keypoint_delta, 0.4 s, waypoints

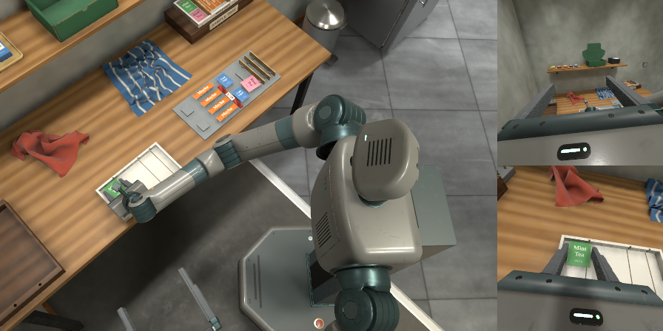R -367 1465 543, -53 69 50, 69 0 72, 58. L -122 908 112, -55 7 83, 83 -12 55, 128. Base. Camera 1496, 7 91 40, 100 -8 0

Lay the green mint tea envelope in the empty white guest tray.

R500506499498500497504500504 L500500500500500500500500500 B500500500
